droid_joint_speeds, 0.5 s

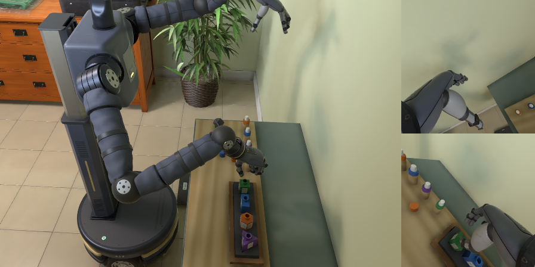R joints 27 50 -16 105 54 -75 6, 555 -325 126, 2 0 -100, 95 30 2, 35, tips 14 22 124, 24 72 125, 6 72 125, -10 41 64, -22 40 57. L joints 98 15 -54 75 55 -106 46, 625 76 450, 0 0 -100, -100 0 0, 96, tips 15 12 123, 21 -106 124, 4 -106 125, -13 -107 122, -28 -104 102. Torso joints 694. Base. Camera 399 -1105 985, -1 75 -66, 100 3 2

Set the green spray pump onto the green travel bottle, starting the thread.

[0.37, -0.31, -0.35, -0.18, 0.21, -0.12, -0.54, 0.62, 0.000, 0.000, 0.000, 0.000, 0.000, 0.000, 0.000, 0.000, 0.000, 0.000, 0.000, 0.005, -0.001, 0.000, 0.004, 0.00, 0.00, 0.00, 0.00, 0.00, 0.00, 0.00, 0.00, 0.000, 0.000, 0.000, 0.000, 0.000, 0.000, 0.000, 0.000, 0.000, 0.000, 0.000, 0.000, 0.000, 0.000, 0.000, 0.000, 0.000, 0.000, 0.000]
